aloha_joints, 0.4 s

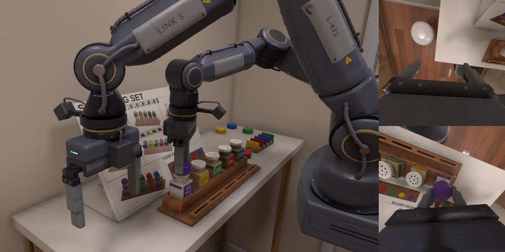R joints -35 80 39 52 -52 79 -129, 427 252 120, 0 0 -100, -36 93 0, 47. L joints 8 28 -42 87 4 57 -46, 398 516 157, 0 0 -100, 0 -100 0, 110. Torso joints 578. Base. Camera 59 808 427, 51 -81 -29, -84 -54 3
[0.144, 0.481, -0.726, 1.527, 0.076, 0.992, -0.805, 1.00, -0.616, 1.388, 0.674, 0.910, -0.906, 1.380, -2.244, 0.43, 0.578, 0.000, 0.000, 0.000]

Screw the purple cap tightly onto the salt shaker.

[0.144, 0.481, -0.726, 1.527, 0.076, 0.992, -0.805, 1.00, -0.612, 1.403, 0.667, 0.916, -0.911, 1.361, -2.241, 0.34, 0.578, 0.000, 0.000, 0.000]
